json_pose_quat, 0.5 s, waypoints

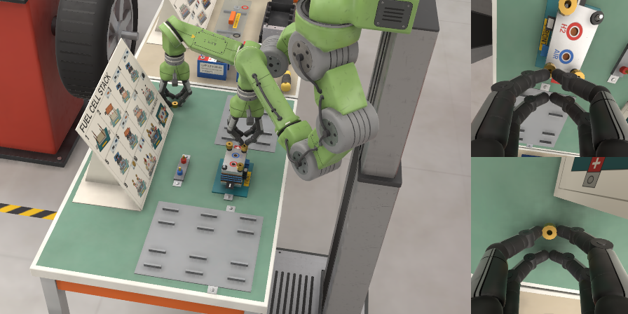R 510 -242 14, 0 1 -100, 97 26 1, 15, tips 18 -15 147, 18 16 147, -18 6 143, -18 -8 144. L 253 3 107, 0 0 -100, 98 22 0, 1, tips 19 10 145, 18 -7 144, -18 -7 145, -18 8 145. Base. Camera 117 1385 1296, 8 -73 -67, -99 -16 5
{"right": {"position": [0.510, -0.242, 0.014], "rotation": [0.000, -0.608, -0.794, -0.004], "gripper": 0.015, "thumb": [0.018, -0.015, 0.147], "index": [0.018, 0.016, 0.147], "middle": [-0.018, 0.006, 0.143], "ring": [-0.018, -0.008, 0.144]}, "left": {"position": [0.253, 0.003, 0.107], "rotation": [0.000, -0.625, -0.780, -0.002], "gripper": 0.001, "thumb": [0.019, 0.010, 0.145], "index": [0.018, -0.007, 0.144], "middle": [-0.018, -0.007, 0.145], "ring": [-0.018, 0.008, 0.145]}, "base": [0.000, 0.000, 0.000]}

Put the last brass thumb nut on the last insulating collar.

{"right": {"position": [0.511, -0.242, 0.013], "rotation": [0.004, -0.608, -0.794, -0.001], "gripper": 0.000, "thumb": [0.018, -0.007, 0.144], "index": [0.018, 0.004, 0.143], "middle": [-0.018, 0.004, 0.142], "ring": [-0.018, -0.007, 0.144]}, "left": {"position": [0.260, 0.005, 0.108], "rotation": [-0.002, -0.460, -0.888, -0.003], "gripper": 0.009, "thumb": [0.019, 0.013, 0.147], "index": [0.018, -0.012, 0.147], "middle": [-0.018, -0.013, 0.146], "ring": [-0.018, 0.013, 0.146]}}
